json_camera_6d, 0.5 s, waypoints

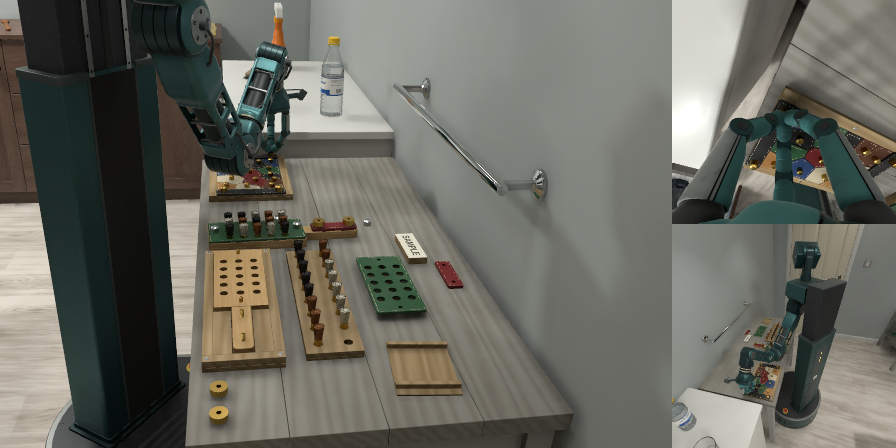R -163 -197 1625, -4 90 43, 11 43 -89, 0, tips 0 -7 153, 7 4 153, -7 4 152. Base. Camera 576, 5 -90 -43
{"arm": {"position": [-0.163, -0.197, 1.625], "rotation": [0.993, -0.013, 0.118, 0.112, 0.434, -0.894], "gripper": 0.000, "thumb": [0.000, -0.007, 0.153], "index": [0.007, 0.004, 0.153], "middle": [-0.007, 0.004, 0.152]}, "base": [0.000, 0.000, 0.000]}

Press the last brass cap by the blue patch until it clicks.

{"arm": {"position": [-0.163, -0.184, 1.634], "rotation": [0.993, -0.009, 0.119, 0.112, 0.429, -0.896], "gripper": 0.000, "thumb": [0.000, 0.001, 0.149], "index": [-0.003, -0.002, 0.148], "middle": [0.001, -0.001, 0.148]}, "base": [0.000, 0.000, 0.000]}
